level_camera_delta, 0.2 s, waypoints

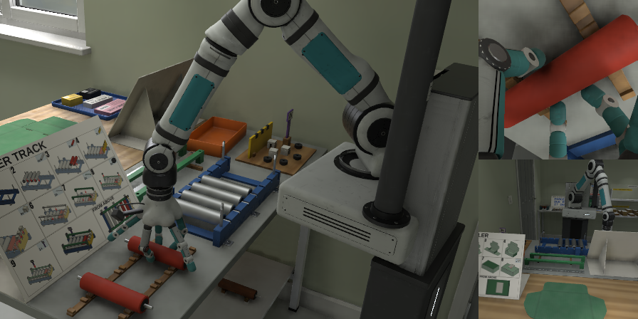R -141 723 1016, 0 100 0, 44 0 90, 50, tips 0 -33 147, 113 -37 129, 19 26 146, -20 26 146, -112 -36 129. Base. Camera 756, 3 42 91, 100 -7 0

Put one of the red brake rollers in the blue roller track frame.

R500500500499499500491t500506500i499500501m497496500r503497500l500500500 B500500500
